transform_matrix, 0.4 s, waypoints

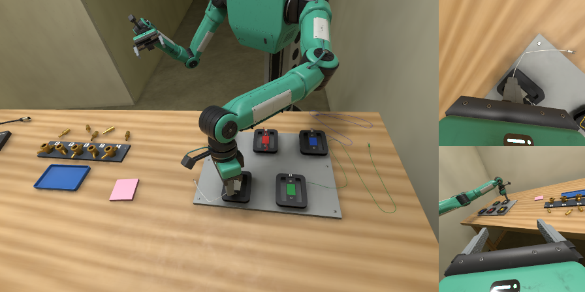R 573 -232 185, 40 90 -15, 90 -42 -15, 110. L 812 468 55, 16 18 -97, -42 -88 -23, 0. Camera 1005 723 586, -40 -55 -74, -71 70 -13
right matrix: 0.197 0.896 0.397 0.573 0.080 -0.418 0.905 -0.232 0.977 -0.147 -0.154 0.185; gripper: 0.110
left matrix: 0.894 -0.420 0.157 0.812 -0.444 -0.878 0.180 0.468 0.062 -0.230 -0.971 0.055; gripper: 0.000

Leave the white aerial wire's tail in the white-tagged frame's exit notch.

right matrix: 0.198 0.896 0.396 0.574 0.080 -0.418 0.905 -0.232 0.977 -0.148 -0.155 0.184
left matrix: 0.892 -0.417 0.173 0.812 -0.446 -0.875 0.191 0.469 0.072 -0.247 -0.966 0.057
